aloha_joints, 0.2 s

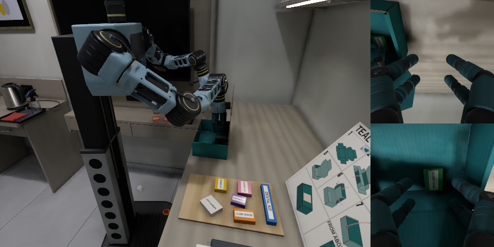R joints 49 -1 -69 76 38 -95 -9, 449 60 929, 10 -2 -99, 27 96 0, 56, tips 18 -36 131, 19 36 131, -19 36 131, -19 -36 131. L joints 14 57 -28 132 44 -87 -48, 426 232 1011, 37 -6 -93, 14 99 0, 40, tips 19 28 131, 19 -28 131, -19 -28 131, -19 28 131. Torso joints 822. Base. Camera 311 -790 1389, -3 89 -46, 100 2 -2
[0.248, 1.000, -0.493, 2.308, 0.773, -1.510, -0.845, 0.36, 0.019, 0.028, 0.131, 0.019, -0.028, 0.131, -0.019, -0.028, 0.131, -0.019, 0.028, 0.131, 0.847, -0.011, -1.206, 1.327, 0.670, -1.654, -0.157, 0.50, 0.018, -0.036, 0.131, 0.019, 0.036, 0.131, -0.019, 0.036, 0.131, -0.019, -0.036, 0.131, 0.822, 0.000, 0.000, 0.000]

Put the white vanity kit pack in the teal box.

[0.250, 0.998, -0.494, 2.308, 0.772, -1.513, -0.844, 0.35, 0.019, 0.027, 0.131, 0.019, -0.028, 0.131, -0.019, -0.028, 0.131, -0.019, 0.028, 0.131, 0.822, 0.109, -1.158, 1.562, 0.691, -1.782, -0.062, 0.51, 0.018, -0.036, 0.131, 0.019, 0.037, 0.131, -0.019, 0.036, 0.131, -0.019, -0.036, 0.131, 0.822, 0.000, 0.000, 0.000]
